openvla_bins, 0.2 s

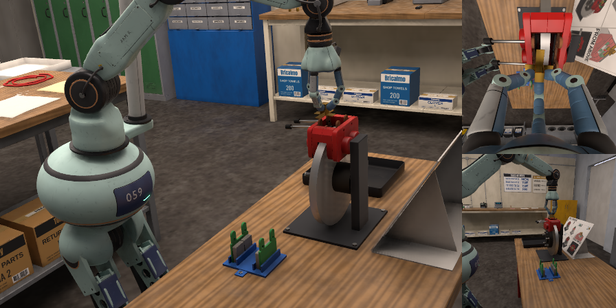R 229 -122 1385, 10 93 35, 43 28 -86, 11, tips 0 -15 147, 13 9 147, -9 5 144. Base. Camera 749, -10 -93 -36

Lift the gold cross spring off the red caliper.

100 133 119 128 128 128 1 128 128 128 128 128 128 129 128 128 128 128 128
